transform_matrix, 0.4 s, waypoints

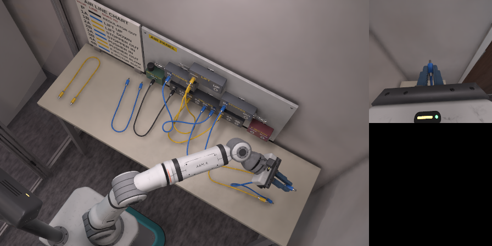R 488 -532 1248, 6 -90 -44, -100 -7 0, 12. Base. Camera 12 -357 2536, 35 17 -92, 53 -85 4
matrix: 0.032 -0.998 0.061 0.488 -0.435 -0.069 -0.898 -0.532 0.900 0.002 -0.437 1.248; gripper: 0.012
base: 0.000 0.000 0.000

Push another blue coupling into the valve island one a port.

matrix: 0.125 -0.914 0.387 0.490 -0.286 -0.407 -0.868 -0.526 0.950 -0.003 -0.312 1.359; gripper: 0.000
